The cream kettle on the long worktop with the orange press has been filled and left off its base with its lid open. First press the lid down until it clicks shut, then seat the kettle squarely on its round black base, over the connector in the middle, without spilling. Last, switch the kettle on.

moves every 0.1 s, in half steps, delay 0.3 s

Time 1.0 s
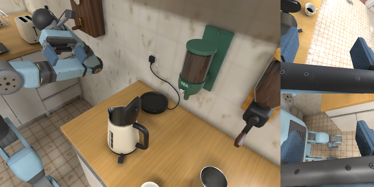C542 R387569267539548579579527445094e314624197 L446574374558545433441466426094e439633462

hold
L506498499500496500500
L519494495502490498500
L536490493507484497500
L551486489509476498500
L561482487509470498500
L565480488509466496500
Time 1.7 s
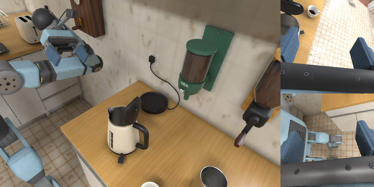C542 R387569267539548579579527445094e314624197 L450573374564546438447468422094e439629463

L567480488511466496500
L570480487511466498500
L568480486511464498500
L567480488510464500500
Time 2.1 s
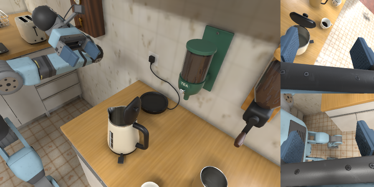C542 R387569267539548579579527445094e314624197 L465569371577548459467476409094e441612465

L567480488510466500500
L567480488512466502500
L565480488512466502500
L566478486510466502500e510418457
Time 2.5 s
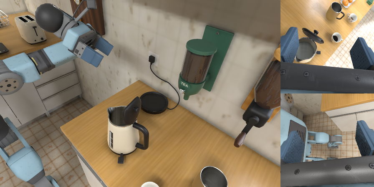C542 R387569267539548579579527445094e314624197 L482564368585551488495484401094e443591462

L566478486509466504500
L566480486509464506500
L563480488509466506500
L559480487509468506500
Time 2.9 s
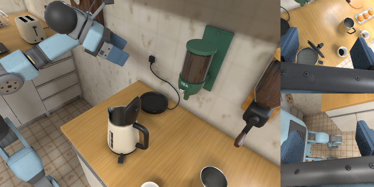C542 R387569267539548579579527445094e314624197 L495560366584554511518492402094e445572453

L549484489506474503500e495436450
L534488492504482503500e489444463
L518492499502490502500e490464478
L506496501
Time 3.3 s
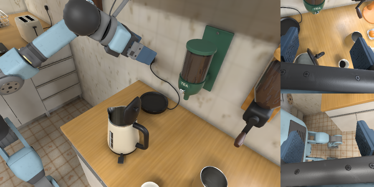C542 R387570267539548579579527445094e314624197 L509556363575556535543499410094e445556440

hold
L500500500500500500500
L500500500500500500460
L500508500500500502460
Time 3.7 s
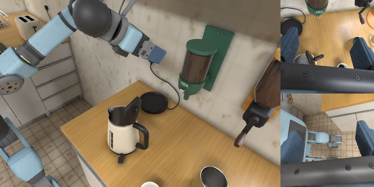C542 R387569267539548579579527445094e314624197 L510555363574556537545500411094e444552437

L500522500499502504460
L502544498497506506460
L503568496494510509460
L501584496493510513460
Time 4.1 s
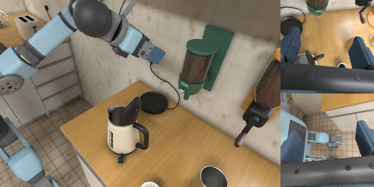C542 R387569267539548579579527445094e314624197 L510558362573558536544500410056e444552438

L501588496495510515472
L501590496495512515500e514550521
L501590496493512515500e514554521
L501590496493512515500
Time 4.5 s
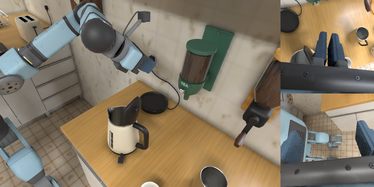C542 R387569267539548579579527445094e314624197 L511574362570565529538500407000e447560442

L500588498495512515500
L498586498497512516500
L498582498497510514500
L494574499496510511500
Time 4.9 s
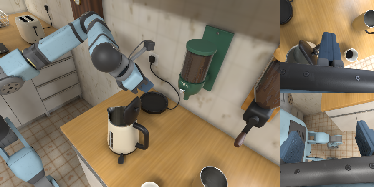C542 R387569267539548579579527445094e314624197 L511594361565574520529500404000e449571446

L487566506496508509500
L475546516499506508500e497548526
L459524525
L447514533
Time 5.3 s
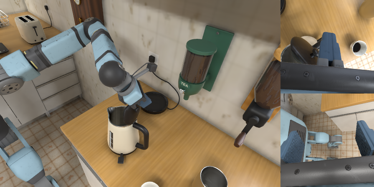C542 R387569267539548579579527445094e314624197 L509611361559580513522500402000e449578450

L442518536
L447528535
L454536530
L459538525
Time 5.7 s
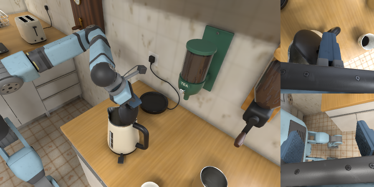C542 R387569267539548579579527445094e314624197 L498614368558580512521500402000e446591458

L463536522
L474532518
L488530510
L495526503
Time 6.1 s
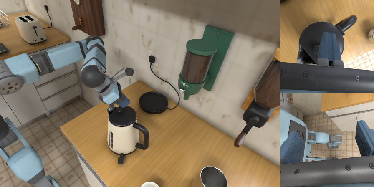C542 R387569267539548579579527445094e314624197 L488623374558581512521500402000e442607464

L498522500
L500514500
hold
hold
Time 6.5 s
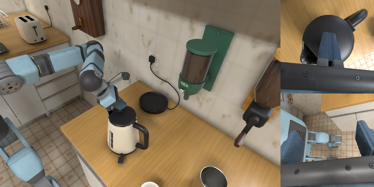C542 R387569267539548579579527445094e314624197 L487628375558580512521500402000e441612465

hold
L500508500500500502540
L500498500500498502540
L500484500502496500540
L503464493503492496540
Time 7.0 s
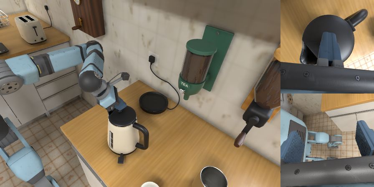C542 R387569267539548579579527445094e314624197 L487628375558580512521500402000e441612465

L506454481503488493500
L511470461506484491500
L517490444508480489500e536364429
L521506431511474486500e542360396
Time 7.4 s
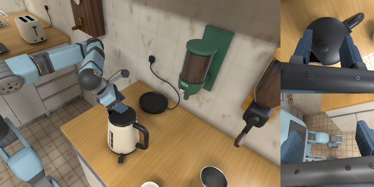C542 R387569267539548579579527445094e314624197 L488620372560578519528501404050e444602462

L523514421513472486500e545376368
L523520421514472488500e541404357
L522528427514472488500e532422353
L524540439514472488500e523442356
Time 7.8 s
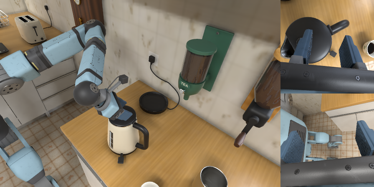C542 R387569267539548579579527445094e314624197 L492622359562570535545505411050e453572440

L525550452514474490500e521472370
L524560468514476492500e520504394
L523566484513478494500e520522414
L523566498513480496500e518532434
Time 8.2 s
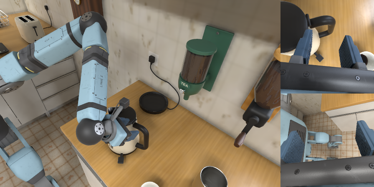C542 R387569267539548579579527445094e314624197 L498630345557560556564511424050e459560409

L519566506511484496500e517536450
L517566507509486496500
L517560509509486498500
L513546508506490499500
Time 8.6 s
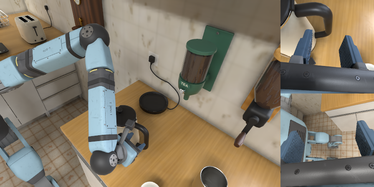C542 R387569267539548579579527445094e314624197 L503647343549551571576515437050e464566393

L509530506504494499500
L504514503
hold
hold
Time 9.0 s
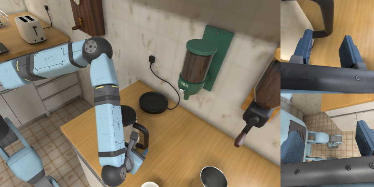C542 R387569267539548579579527445094e314624197 L506656345544547577581517444050e466572386

hold
L505502507
L511504516
L517506528
L522508535
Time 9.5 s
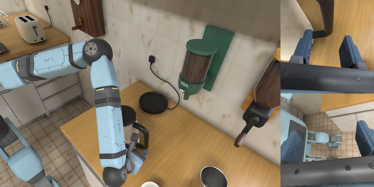C542 R387569267539548579579527445094e314624197 L506656346544547577581517443050e466573386

L524508537
L522506535
L518502532
L516500532
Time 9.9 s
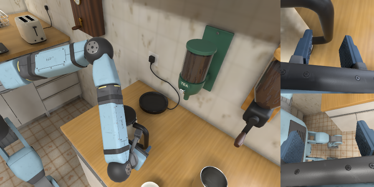C542 R387569267539548579579527445094e314624197 L510658353544547577581517443050e466573391

L512494523
L508490514
Le496488501
L502498500
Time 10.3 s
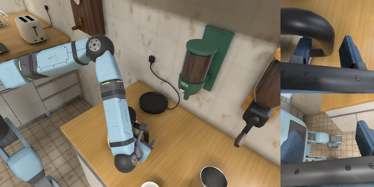C542 R387569267539548579579527445094e314624197 L514658359544547577581517443050e466573397

hold
hold
L500500502500500500493
hold
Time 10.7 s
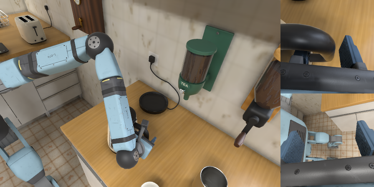C542 R387569267539548579579527445094e314624197 L514657360544547577581517443050e466572397

L500500500
L500500498500500500493
hold
L500500498500500500493
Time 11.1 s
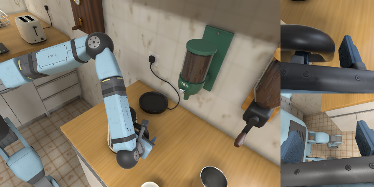C542 R387569267539548579579527445094e314624197 L514657360544547577581517443043e466572397

hold
L500500500500500502493
hold
L500498500501500504493
